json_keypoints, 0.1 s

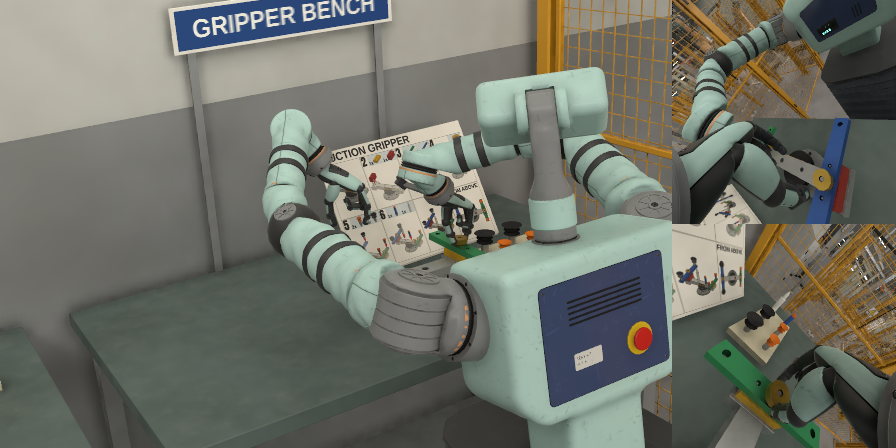R 575 -204 131, -1 0 -100, -5 -100 0, 13, tips 4 21 103, 15 57 105, 6 38 53. L 571 57 234, 0 0 -100, 51 86 0, 31, tips 13 -9 104, 13 -70 105, 6 -37 62. Base. Camera -855 833 845, 83 -43 -36, -49 -87 -7
{"right": {"points": [575.5, -203.7, 250.9, 575.6, -187.1, 130.9, 574.0, -220.5, 130.9], "thumb": [3.8, 21.2, 103.4], "index": [14.9, 56.5, 105.3], "middle": [5.6, 37.8, 52.7]}, "left": {"points": [571.1, 57.0, 354.2, 583.6, 79.3, 234.2, 557.4, 35.2, 234.2], "thumb": [13.0, -9.3, 104.1], "index": [12.7, -69.6, 105.3], "middle": [5.7, -36.7, 61.7]}, "base": [0.0, 0.0, 0.000]}

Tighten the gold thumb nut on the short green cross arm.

{"right": {"points": [575.3, -203.3, 251.2, 575.0, -185.7, 131.2, 573.2, -220.2, 131.2], "thumb": [4.6, 20.3, 103.5], "index": [14.8, 57.3, 105.2], "middle": [5.6, 37.8, 52.6]}, "left": {"points": [571.1, 57.2, 354.2, 583.6, 79.5, 234.2, 557.4, 35.5, 234.2], "thumb": [13.5, -9.1, 104.1], "index": [12.8, -70.0, 105.5], "middle": [5.7, -36.7, 61.8]}}
